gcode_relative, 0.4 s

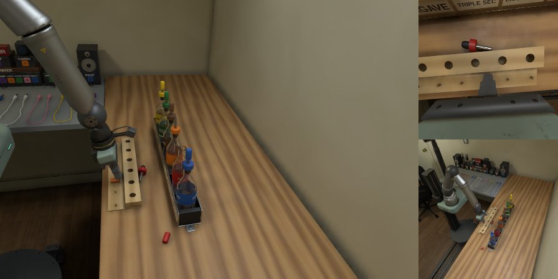R 482 -65 34, 23 -1 -97, 0 -100 1, 0. Base. Camera 516 -839 655, 27 80 -53, 96 -27 9

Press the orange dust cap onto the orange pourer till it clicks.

G91 G1 X0.4 Y11.6 Z0.3
